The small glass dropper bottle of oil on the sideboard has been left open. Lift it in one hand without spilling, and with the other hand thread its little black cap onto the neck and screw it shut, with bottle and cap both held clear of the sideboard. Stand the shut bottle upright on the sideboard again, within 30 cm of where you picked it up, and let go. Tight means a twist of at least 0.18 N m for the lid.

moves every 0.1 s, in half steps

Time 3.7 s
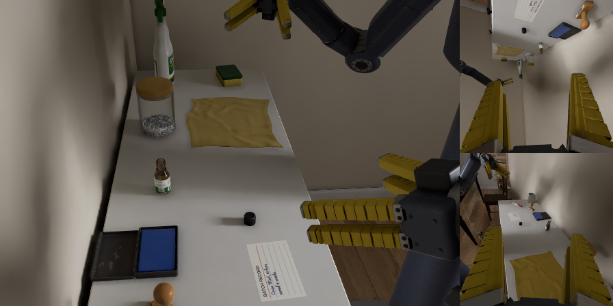C535 R518581499469526409405498531110e604618560 L538583351447545572421504439110e632616309

R500500500500500500460
R494504492500502500460 L500500500514488478500
R485512478500504500460 L500500500537468447500
R477520466500506500500 L500500500551454428500e475524534
R474526460500508500460 L500500500555452421500e469526537
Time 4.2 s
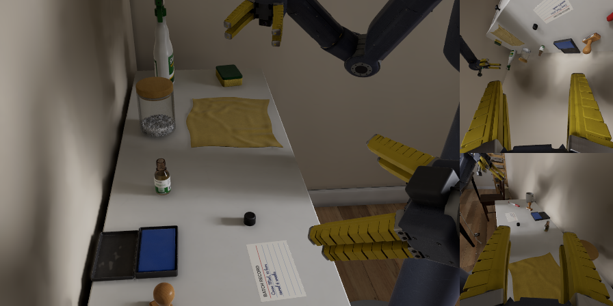C535 R515584493466526410406498534084e603620556 L538582351447545572449551431110e629619313

R471528458500510500464 L500500500557452419500e468524536
R471530455500512500500 L500500500555452421500e469520534
R471532455500512500500 L499500501555452421500e466520534
R469532453500510500500 L499500501554452419460e466518534
R468532455500510500500 L494504516536462436460
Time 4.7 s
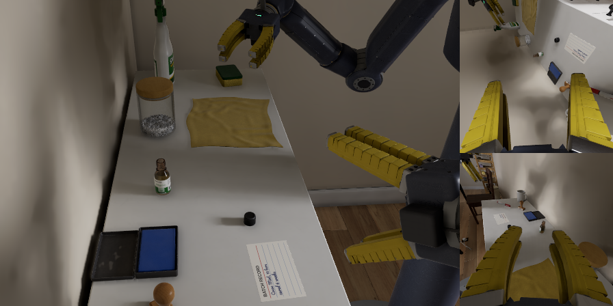C535 R507593481458526413410499543055e601627544 L538583351447545572530589466110e620625322

R472534456500510500500 L486512536508478459460
R472536456500510500500 L477522555489490471500
R472538456500512500500e503522443 L472526564483492474460
R472538456500512500500e503522440 L471530568482490473460e450468466
R474540457500510500500e504518445 L472530569480490471465e444454452
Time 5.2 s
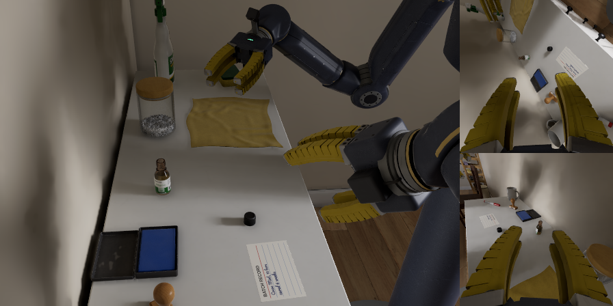C535 R499603468450526417414499552055e601632530 L531589367456566560558573463065e608620318

R472540459500510500500e503516446 L472534569479490473500e432444450
R474540460500510500500 L474536568480490474500e423442460
R474540460500512500500 L474538568480488474500e412440472
R474542460500512500500 L472540567479488476500e403440488
R474542460501510499500 L474542565479488476500e401442502
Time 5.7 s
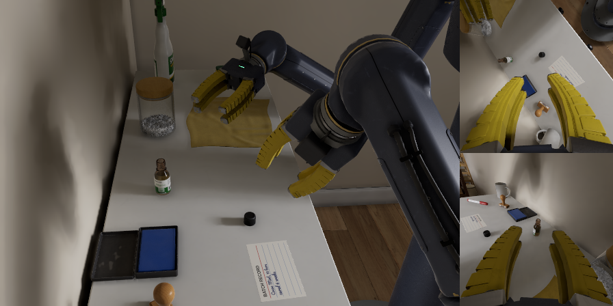C535 R492614457442526423420499560055e603636515 L523600385469586541578548459043e586605309

R474542463501510499500 L475546561479486476500e400446518
R474544463500510500500 L475550561479486476500e404448526
R474544463500510500500 L476552559479486476500e405446533
R476542467499510499500 L477556555478486477500e412448541
R480536471499508499500 L480560549476486479500e420456549
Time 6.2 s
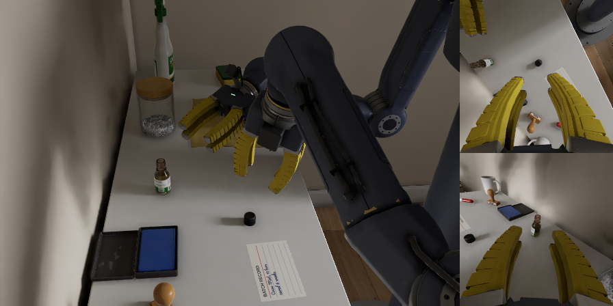C535 R485626447436526428425500566055e604638501 L516614401486597519591520464043e560590316

R483532477500508500500 L485562540476486481500e435468552
R484526482 L489562530478486483500e449476548
R486522485501506499500 L493554520481488485500e461480537
R488518486 L496544510485492489500e472482526
R492512490500504500500 L500528503493496493500e484488512
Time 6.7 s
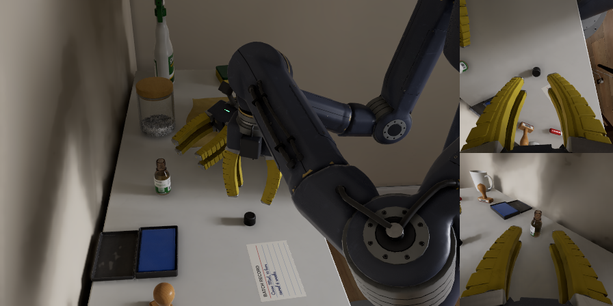C535 R482632443433526431428500570055e605638493 L514629407499600500596501472043e546583327

L499512501497498497500
R500502500
hold
hold
R489508488 L500514500
R472522472 L501534499e506504497
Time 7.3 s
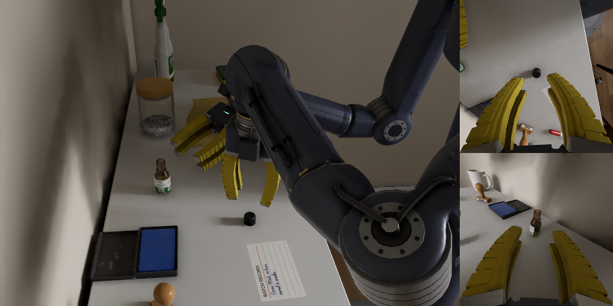C535 R481633442432526431429500570055e604638492 L514630407500600500596500473043e546583328

R460528461 L501548499e505502494
R457526458 L500548500e504502496
R463522461 L501542501e503502497
R469516469 L500534500e503502497
R476510479 L500524500e503502497
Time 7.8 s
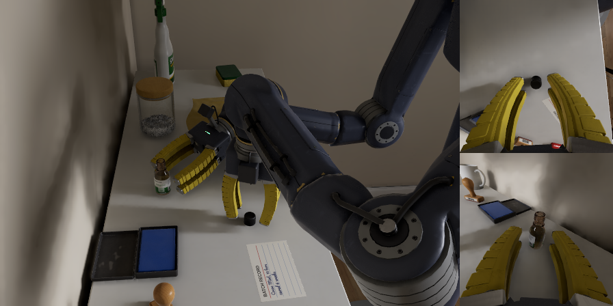C535 R471639432432526431429500570055e595636484 L514641407500600499596500473043e547583327

R482506484 L500518500e501498499
R491504489 L500512500e500498497
Le500498497
L500500500
R500500500500500500460 L500500500500500500460
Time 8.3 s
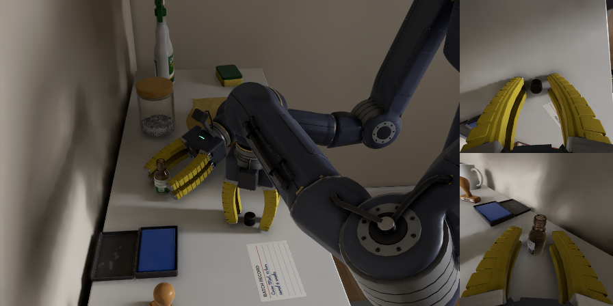C535 R468641429432526431429500570055e593635482 L514645407500600500596500473043e546583327

R500500500500500500460 L500500500500500500460
R500500500500500500460 L500500500500500500460
hold
R500500500500500500460
R500500500500500500461 L500500500500500500465
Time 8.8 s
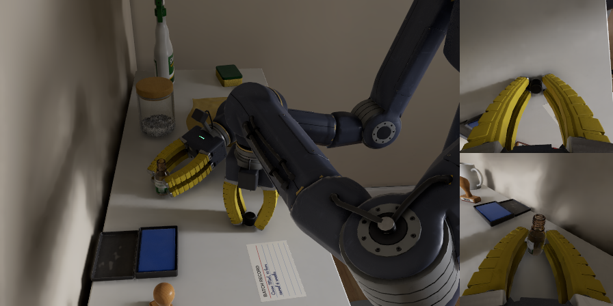C535 R468641429432526431429500570031e593635482 L514645407500600500596500473023e546583327

hold
hold
hold
hold
R500500500 L500494500500498500500
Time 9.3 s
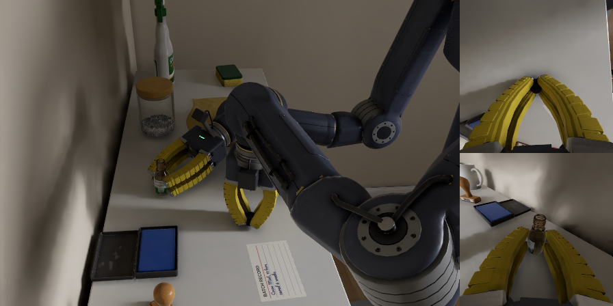C535 R468640429432526431429500570028e593635482 L514645407500600500596500473006e546583327

R501490501 L499466501500488500500e486472495
R504478501 L496436502500476500500e471440490
R510470501500498500500 L493414505500470500500e464428495
R517468499500496500500 L489402509501468499500
R527470500500496500500 L482400516500470497500
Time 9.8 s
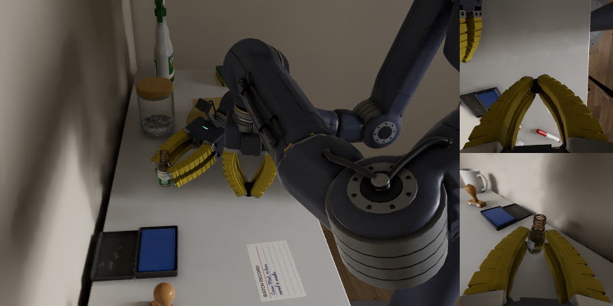C535 R471634429433526430428500569028e594635483 L512625408500600500600500496006e540570326

R534474501500494500500 L473402524499470499500
R537482501 L462412533500470500500
R536488502499496501500 L451422542500470500500
R531492501499496501500 L442438553500470500500
R528494501500494500500 L435456560500470500500
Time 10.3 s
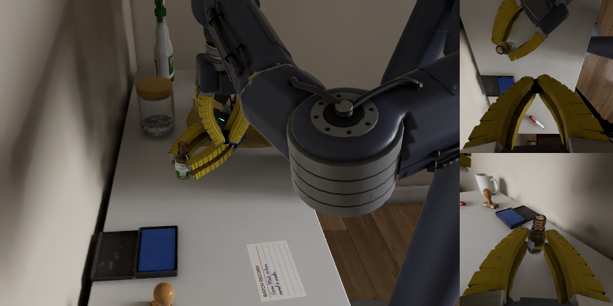C535 R480630430436526428425500567028e600637486 L499604419501600500597499525006e530558337

R524494500e514504505 L435474557500470500500
R521498500 L442488550500470503500
R518498500500498500500 L454498539500470503500
R516498501 L466502529500472503500
R508498500 L482502516500482503500
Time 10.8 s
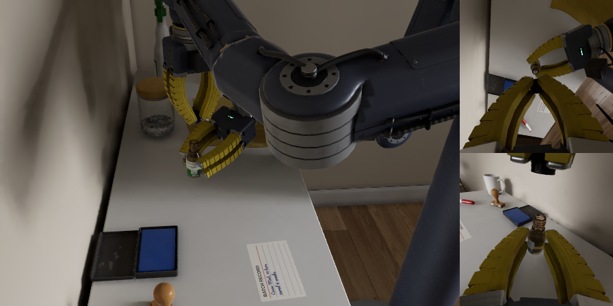C535 R486629430437526427424499565028e604638488 L486601430500600500587500550006e524556353

R503500500
L500500500500500500500
hold
hold
hold
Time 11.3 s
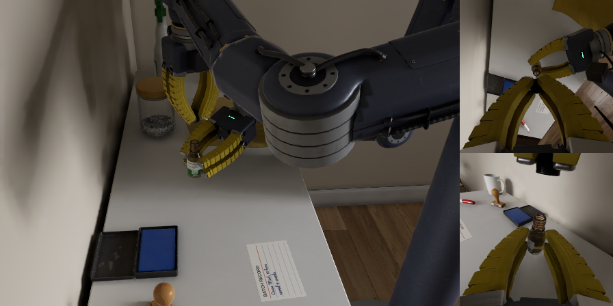C535 R486629430437526427424499565028e604638488 L486601430500600500586500551006e524556354

L500516500
L500534500
L501542501
L501540501
L500534500
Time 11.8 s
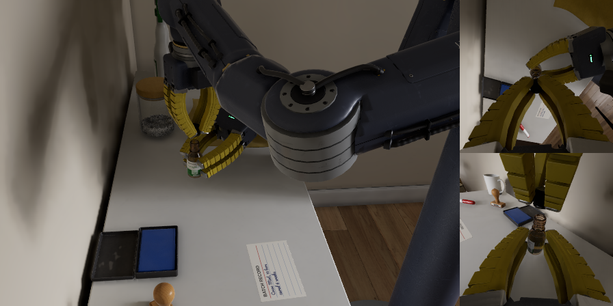C535 R486629430437526427424499565028e604638488 L486610431500600500586500550006e525561355

L500528500e504510498
L500518500e500500497
L500510500e498496496
L499508499e500498497
L500508500
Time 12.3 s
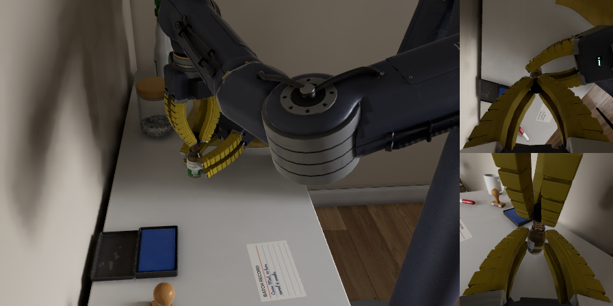C535 R486629430437526427424499565028e604638488 L486614430500600500586500550006e526562354

L500506500
hold
hold
L500506500
L500510500
